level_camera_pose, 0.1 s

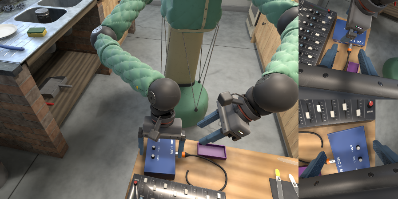R 32 576 345, -3 97 -26, -100 0 9, 110. L 151 477 348, -62 78 5, 9 0 100, 49. Camera 665, 0 70 71, 100 1 0
R508644336497597474400500509110 L538619337438578505509500600049

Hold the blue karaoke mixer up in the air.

R508651336497597474400500509110
